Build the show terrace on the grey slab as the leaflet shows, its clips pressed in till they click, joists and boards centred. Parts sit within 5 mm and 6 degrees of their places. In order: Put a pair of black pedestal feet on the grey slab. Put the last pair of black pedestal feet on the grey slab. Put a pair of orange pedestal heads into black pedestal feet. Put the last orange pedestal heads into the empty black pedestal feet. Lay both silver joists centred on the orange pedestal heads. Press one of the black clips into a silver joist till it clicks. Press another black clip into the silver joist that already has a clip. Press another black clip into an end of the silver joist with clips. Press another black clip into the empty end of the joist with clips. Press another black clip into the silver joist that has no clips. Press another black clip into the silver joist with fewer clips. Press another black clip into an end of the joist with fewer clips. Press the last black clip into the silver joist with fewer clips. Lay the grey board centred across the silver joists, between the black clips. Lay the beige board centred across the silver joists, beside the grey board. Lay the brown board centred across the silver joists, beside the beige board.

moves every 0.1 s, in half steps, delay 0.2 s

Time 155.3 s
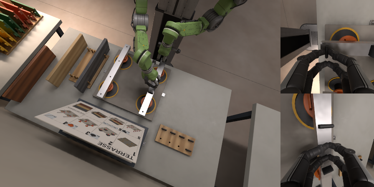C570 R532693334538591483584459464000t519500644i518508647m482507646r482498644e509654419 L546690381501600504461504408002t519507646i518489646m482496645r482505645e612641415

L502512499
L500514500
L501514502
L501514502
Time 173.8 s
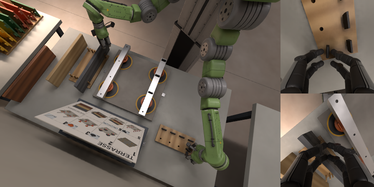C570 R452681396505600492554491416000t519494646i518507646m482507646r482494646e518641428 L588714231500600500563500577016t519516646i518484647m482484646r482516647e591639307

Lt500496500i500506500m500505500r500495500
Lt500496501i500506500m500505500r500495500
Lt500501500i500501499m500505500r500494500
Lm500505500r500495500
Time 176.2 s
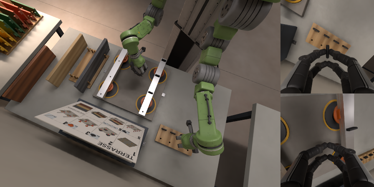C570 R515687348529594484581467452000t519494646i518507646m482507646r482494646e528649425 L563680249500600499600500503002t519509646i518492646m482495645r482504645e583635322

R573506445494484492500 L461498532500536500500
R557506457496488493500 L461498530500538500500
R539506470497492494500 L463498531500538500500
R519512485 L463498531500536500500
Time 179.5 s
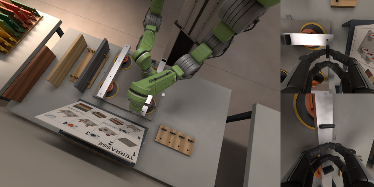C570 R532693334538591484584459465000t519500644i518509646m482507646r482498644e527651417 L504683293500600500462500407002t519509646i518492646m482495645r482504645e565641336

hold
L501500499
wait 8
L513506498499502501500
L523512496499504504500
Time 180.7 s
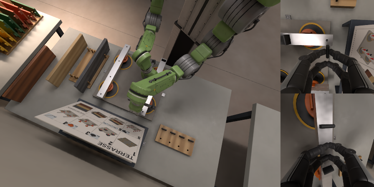C570 R532693334538591484584459465000t519500644i518509646m482507646r482498644e527651417 L504683293500600500462500407002t519509646i518492646m482495645r482504645e565641336

L527514495
L524512495499502501500
L514512497
L506512500
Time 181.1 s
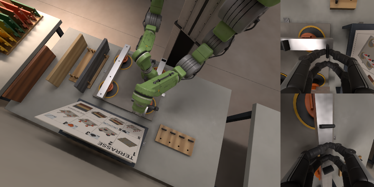C570 R532693334538591484584459465000t519500644i518509647m482507646r482498644e527651417 L509686292498600499460499408002t519509646i518492646m482495645r482504645e569644337

L501514501
L501514501
L500508500
hold
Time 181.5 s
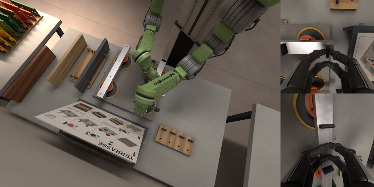C570 R532693334538591484584459465000t519500644i518509647m482507646r482498644e527651417 L509689291498600499460499408002t519509646i518492646m482495645r482504645e570645338

hold
hold
L501502501
L501508501
L501512501
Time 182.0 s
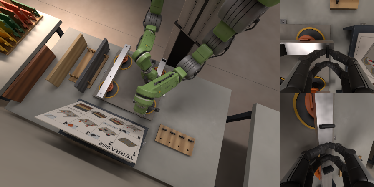C570 R532693334538591484584459465000t519500644i518509647m482507646r482498644e527651417 L509689291498600499460498408002t519509646i518492646m482495645r482504645e570646338

L501512501
L501512501
L501512501
L501512501
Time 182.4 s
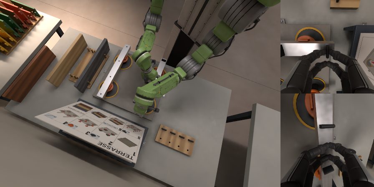C570 R532693334538591484584459465000t519500644i518509647m482507646r482498644e527651417 L510692291498600499460498408002t519509646i518491646m482495645r482504645e570647338

L501514501501500501500
L501516501
hold
Li501537476
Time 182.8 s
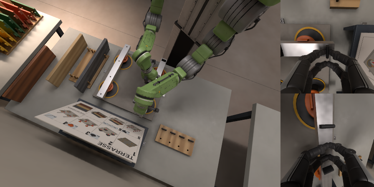C570 R532693334538591483584459465000t519500644i518509647m482507646r482498644e527651417 L509692291497600499460498408001t519509646i518491646m482495645r482504645e570647338

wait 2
R501504501t500518489i500465478m500466478r500529481 L501506501t500487493i500521490m500518490r500482490
R501500501t500506496i500480489m500481489r500514492 L501498501t500501500i500501500m500501500r500499500
Rt500491501i500499498m500501498r500495500 L501498501i500499500m500499500r500501500
R500500503t500486502i500506500m500508500r500488502 L501498501t500501500i500499500m500499500r500501500
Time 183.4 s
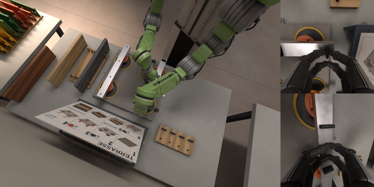C570 R532693334538591484584459465000t519500644i518509646m482507646r482498644e527651417 L509692291498600499460498408002t519509646i518491646m482495645r482505645e570647338

Rt500488503 Lt500501499i500499499m500499499r500501499
R500498506t500489504r500490503 L503494503t500502499i500499499m500498499r500502499
R499476504t500489504r500491503 L503474500t500507500i500494499m500492500r500508500
R493452507501502501500t500489503r500492502 L510454495i500494500m500492501r500508501
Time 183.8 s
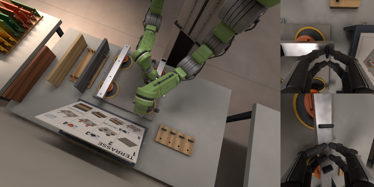C570 R532692334538591484584459465006t519492644i518513646m482513646r482491645e527651417 L509692291497600500460499408007t519512646i518488647m482492646r482507646e570647338

R472440524502506504500t500496501r500497501 L535456480t500504501m500493501r500507501
R451444544502510507500t500502499r500501499 L562468463501500499500t500500501i500499501
R434462559503514508500 L576480454
R423480565506516508500t500503499 L580492449500500497500r500501500
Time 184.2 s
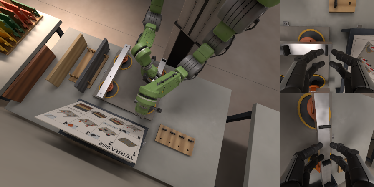C570 R529684336536592484584460463018t519481647i518515646m482515646r482483647e527649417 L513685289497600499460498408019t519518646i518483646m482485646r482515646e571644337

R417492568507516510500r500501500 L580502449500498497500
R417498568507516510500t500501500 L578510449500498497500
R417500568507516510500e503494514 L575528452e521504492
R417500568507516510500 L568544457500500497500
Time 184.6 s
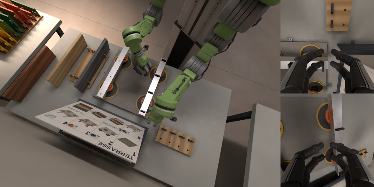C570 R511678351528594482581467451014t519485646i518515646m482515646r482485646e528645427 L532683277498600501461500408018t519517647i518483647m482483646r482517646e577644335

R417500568507516510500 L551562469
R417500571507516510500 L535570480
R417500568509516508500 L518560492
R416500569509518508500 L507542498
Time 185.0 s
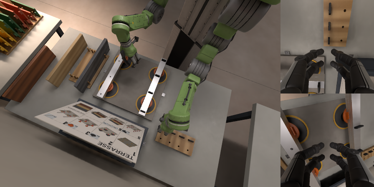C570 R492678365520597484576474440014t519485646i518515646m482515646r482485646e529643430 L545694268499600502461501408018t519517647i518483647m482483646r482517646e581648334

R416500569509518508500 L499524501
R419500569509516508500
R417498568510516510500 L500500503
R416498569510516510500
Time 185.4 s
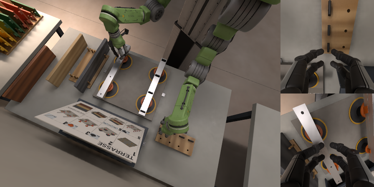C570 R476678378514598486570480431014t519485646i518515646m482515646r482485646e527641430 L546702267500600501461501408018t519517647i518483647m482483646r482517646e581650334

R416498569509516508500
R417498568509516508500
R417498568509518508500
R417500568510518507500
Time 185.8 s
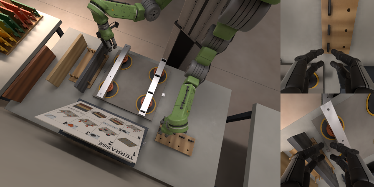C570 R456678394507599491561489421014t519485646i518515646m482515646r482485646e518638428 L546702267500600501461501408018t519517647i518483647m482483646r482517646e581650335

R419500566510516507500
R426498562510514507500
R439496550507512507500
R457498537506510505500
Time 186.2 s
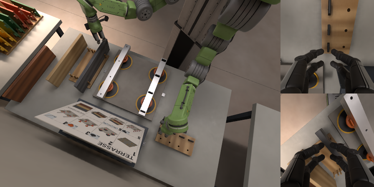C570 R438678408502600497551497414014t519485646i518515646m482515646r482485646e507637428 L546702267500600501461501408018t519517647i518483647m482483646r482517646e581650335

R478498521
hold
hold
hold
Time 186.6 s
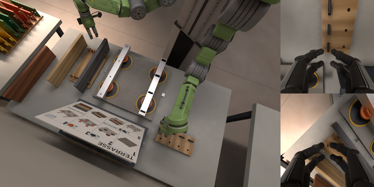C570 R430678415500600500546500411014t519485646i518515646m482515646r482485646e503637428 L546702267500600501461501408018t519517647i518483647m482483646r482517646e581650335

R501500501
L500504500
L496526499
L494546497499498499500
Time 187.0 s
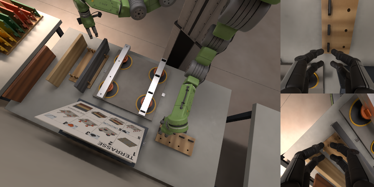C570 R430678415500600501546501411014t519485646i518515646m482515646r482485646e503637428 L546702267500600501461500408018t519517647i518483647m482483646r482517646e581650335

L497552500
L500544500
L501526501
hold
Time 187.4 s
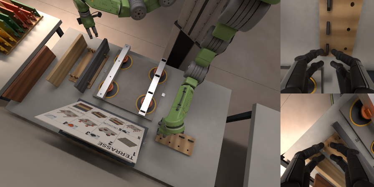C570 R430678415499600501546501411014t519485646i518515646m482515646r482485646e503637428 L545710267501600500462501408018t519517647i518483647m482483646r482517646e581652334

hold
hold
Lt500495500i500506500m500504500r500495500
hold
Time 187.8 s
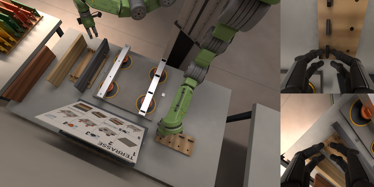C570 R430678415499600501546501411014t519485646i518515646m482515646r482485646e503637428 L545714267500600500462500408018t519517647i518483647m482483646r482517646e581653335

Lt500495500i500506500m500504500r500495500
Lt500495500i500506500m500504500r500495500
Lt500495500i500506499m500504500r500495500
Lt500500499i500501499m500504500r500495500
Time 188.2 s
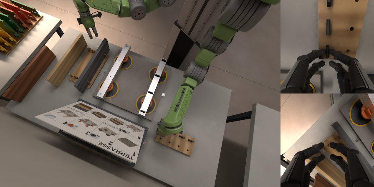C570 R430678415499600501546501411014t519485646i518515646m482515646r482485646e503637428 L545714267500600500462500408008t519512647i518489647m482487646r482512646e581653335

Lm500505500r500495500
Lr500496500
Li500502499r500499500
Lt500489496i500516493m500513493r500486493
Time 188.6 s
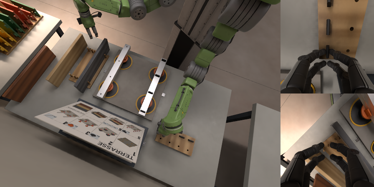C570 R430678415499600501546501411014t519485646i518515646m482515646r482485646e503637428 L545714267500600500462500408007t519512647i518489647m482492647r482506647e581653335

Lt500480490i500529484m500526484r500473483
Lt500474485i500536476m500534475r500465474
L501484501m500533477r500466475
L501458501
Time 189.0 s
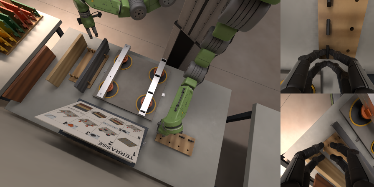C570 R430678415499600501546501411014t519485646i518515646m482515646r482485646e503637428 L545714267500600500462500408003t519510646i518492646m482494646r482505646e581653335

L500430506r500467476
L493412516
L483408527
L470414543
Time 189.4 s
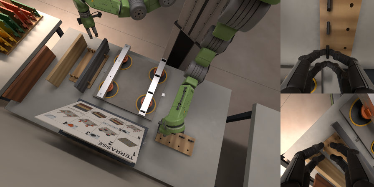C570 R430678415499600501546501411014t519485646i518515646m482515646r482485646e503637428 L545703267500600500462500408002t519510645i518492646m482495645r482504645e581650335

L458428559
L450444571
L446458578
L442472583
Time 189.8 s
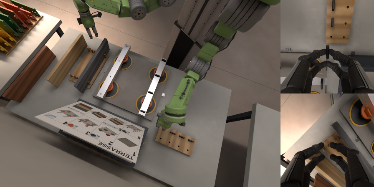C570 R430678415499600501546501411014t519485646i518515646m482515646r482485646e503637428 L537686278500600499462499408002t519510645i518492646m482495645r482504645e580643339

L436482583
L435490581
L433496580
L432500579
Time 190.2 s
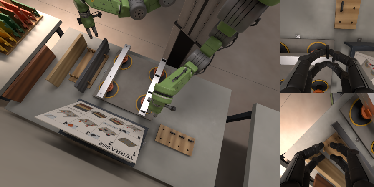C570 R430678415499600501546501411014t519485646i518515646m482515646r482485646e503637428 L526680293501600499462499408002t519510645i518492646m482495645r482504645e580640343

L429502579
L426504576
L425502572
L424502569
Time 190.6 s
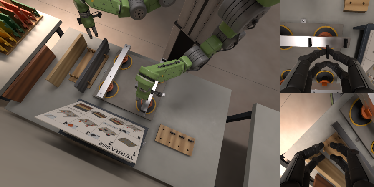C570 R430678415499600501546501411014t519485646i518515646m482515646r482485646e503637428 L511680310501600499462500408002t519510645i518492646m482495645r482504645e575638346

L422502566
L419500564
L417500562
L416502561
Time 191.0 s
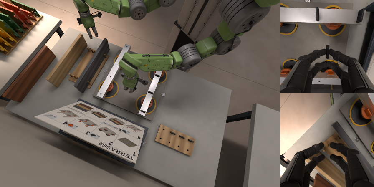C570 R430678415499600501546501411014t519485646i518515646m482515646r482485646e503637428 L493681325501600500462500408002t519510645i518492646m482495645r482504645e565635347

L413502558
L413500555
L415500552
L418500549
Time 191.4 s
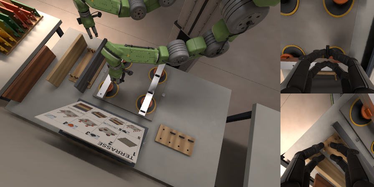C570 R430678415499600501546501411014t519485646i518515646m482515646r482485646e503637428 L472681340501600500462500408002t519510645i518492646m482495645r482504645e545629350

L432502540
L453504527
L475506515
L492504506
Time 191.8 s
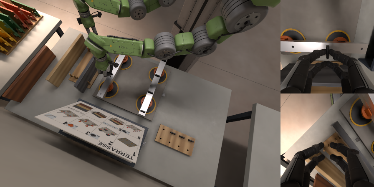C570 R430678415499600501546501411014t519485646i518515646m482515646r482485646e503637428 L457682349502600500462500408002t519510645i518492646m482495645r482504645e533624352

L500500500
hold
hold
hold
